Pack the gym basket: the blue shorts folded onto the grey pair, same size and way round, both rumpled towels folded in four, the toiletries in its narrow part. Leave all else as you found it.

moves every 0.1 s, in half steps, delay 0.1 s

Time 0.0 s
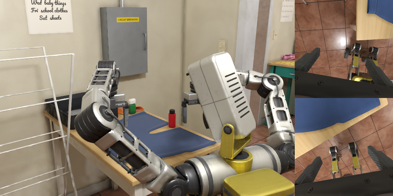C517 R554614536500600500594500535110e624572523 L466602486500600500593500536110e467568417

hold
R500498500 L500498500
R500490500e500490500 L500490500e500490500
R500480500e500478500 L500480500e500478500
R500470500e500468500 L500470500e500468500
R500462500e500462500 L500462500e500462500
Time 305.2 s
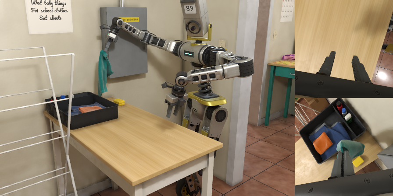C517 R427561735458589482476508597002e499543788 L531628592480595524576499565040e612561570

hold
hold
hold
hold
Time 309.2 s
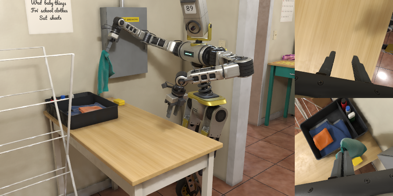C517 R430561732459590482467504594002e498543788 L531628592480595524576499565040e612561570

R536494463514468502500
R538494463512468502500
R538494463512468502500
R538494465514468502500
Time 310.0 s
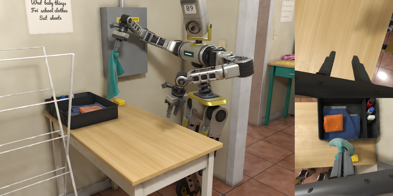C517 R447558715465592482425484565002e497539783 L531629592480595524576499565040e612561570

R540500462512468500500
R541504458510470500500
R543506456510470498500
R545506458510472498500
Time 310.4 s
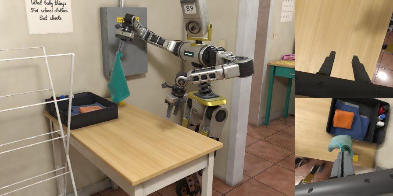C517 R456558707469594483413480544002e495537779 L531628592480595524576499565040e612561570

R545506456510470498500
R543506456510470498500e491484468
R543506458511470496500
R545504458511470496500
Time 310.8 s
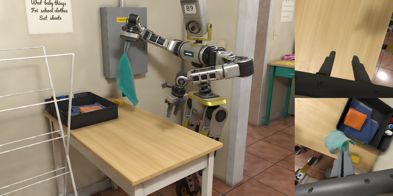C517 R466559697475596485405479522002e493535772 L531628592480595524576499565040e612561570

R545506458510470498500
R543506458510472498500
R543506456509472497500
R541504460509472497500
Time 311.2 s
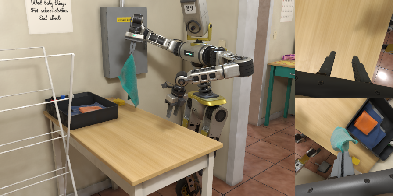C517 R475561689480597487402480502002e491533764 L531629592480595524576499565040e612561570

R526502476507482497500
R509502493502494498500
hold
R498500502
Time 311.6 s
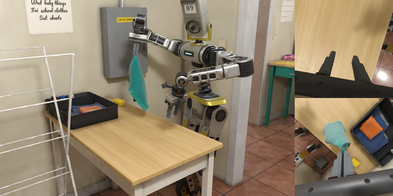C517 R481561684483598489403481488002e490532758 L531629592480595524576499565040e612561570

hold
hold
hold
hold
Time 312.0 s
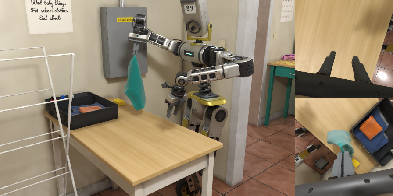C517 R480561684483598489403481488002e490532758 L531628592480595524576499565040e612561570

hold
hold
hold
hold
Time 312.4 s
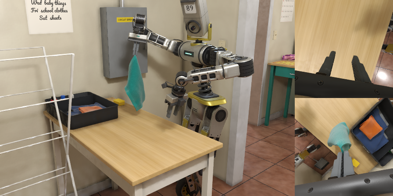C517 R480561684483598489403481488002e490532758 L531628592480595524576499565040e612561570

hold
hold
hold
hold
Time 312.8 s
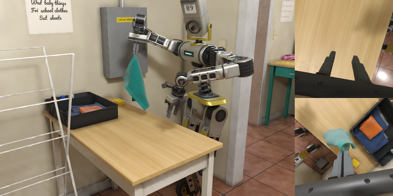C517 R480561684483598489403481488002e490532758 L531628592480595524576499565040e612561570

hold
hold
hold
hold
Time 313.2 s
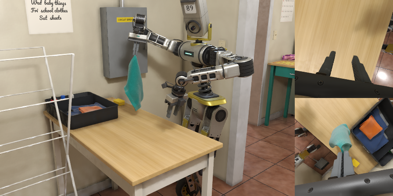C517 R480561684483598489403481488002e490532758 L531628592480595524576499565040e612561570

hold
hold
hold
hold
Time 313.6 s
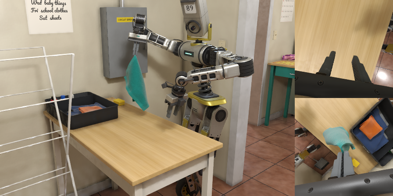C517 R480561684483598489403481488002e490532758 L531628592480595524576499565040e612561570

hold
hold
hold
hold
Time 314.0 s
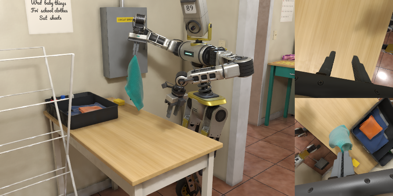C517 R480561684483598489403481488002e490532758 L531628592480595524576499565040e612561570

hold
hold
hold
hold
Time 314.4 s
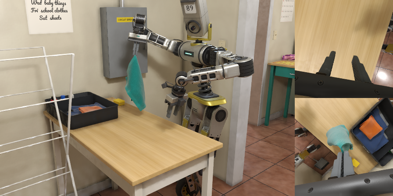C517 R480561684483598489403481488002e490532758 L531628592480595524576499565040e612561570

hold
hold
hold
hold
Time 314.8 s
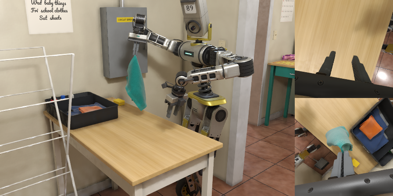C517 R480561684483598489403481488002e490532758 L531628592480595524576499565040e612561570

hold
hold
hold
hold
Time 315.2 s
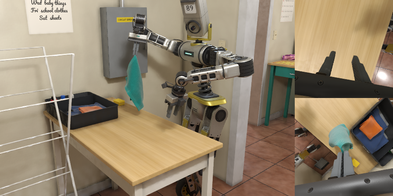C517 R480561684483598489403481488002e490532758 L531628592480595524576499565040e612561570

hold
hold
hold
hold
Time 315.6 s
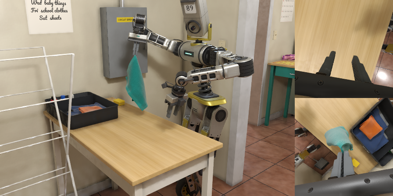C517 R480561684483598489403481488002e490532758 L531628592480595524576499565040e612561570

hold
hold
hold
hold
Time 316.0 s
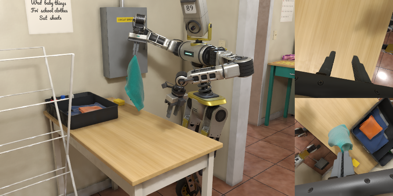C517 R480561684483598489403481488002e490532758 L531628592480595524576499565040e612561570

B500500501
B500500509
B500500525
L502500498 B500500543
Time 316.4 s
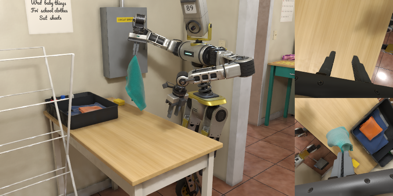C517 R481561683483598489403481487002e489532757 L532628591480595524575499566040e613561570

R503500496 B500500555
L502500498 B500500559
B500500556
B500500545
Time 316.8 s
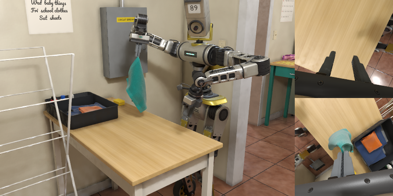C517 R485561664485598486406481470002e482532741 L552628583476595520563499578040e633561575

B500500528
L498500502 B503500510
R497500504 B512500500
R496500501 B527500498
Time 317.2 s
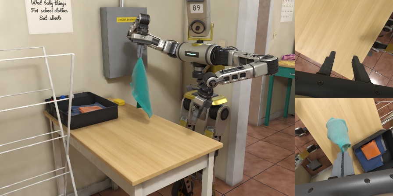C517 R488561656486598485409481464002e478532730 L560628580475595518557500582040e644561579

B541500499
B549500500
B549500500
B541500500
